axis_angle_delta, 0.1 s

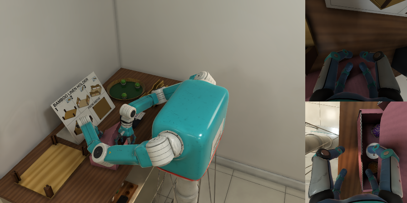R 371 44 101, 3 24 -97, 81 -58 -11, 71, tips 0 -41 123, 42 0 123, 0 43 123, -42 0 124. L 574 48 66, 8 -37 -93, 71 -63 31, 27, tips 0 20 123, 20 0 123, 0 -20 123, -19 0 123. Base. Camera -299 986 1261, 37 -71 -60, -89 -45 -2

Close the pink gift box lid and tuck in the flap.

right position: -1.5 -0.2 1.1; rotation: -0.22 0.96 0.19 2.7; gripper: 7.2; thumb: 0.0 0.0 0.0; index: 0.1 0.0 0.0; middle: 0.0 0.0 0.0; ring: 0.0 0.0 0.0
left position: -0.1 0.0 -0.1; rotation: 0.00 -0.36 0.93 0.1; gripper: 2.9; thumb: 0.0 0.0 0.0; index: -0.1 0.0 0.0; middle: 0.0 -0.2 0.0; ring: -0.1 0.0 0.0
base: 0.0 0.0 0.0
